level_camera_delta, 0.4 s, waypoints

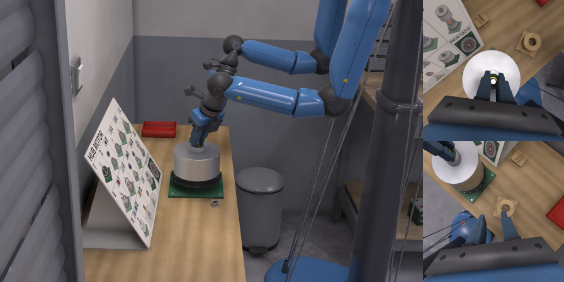R 31 656 1740, -27 91 -33, -78 0 63, 34. L -21 681 1536, -28 91 32, 76 0 65, 17. Base. Camera 838, 1 41 91, 100 -3 0

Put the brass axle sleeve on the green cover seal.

R501500499500500499500 L500499499500500500517 B500500500
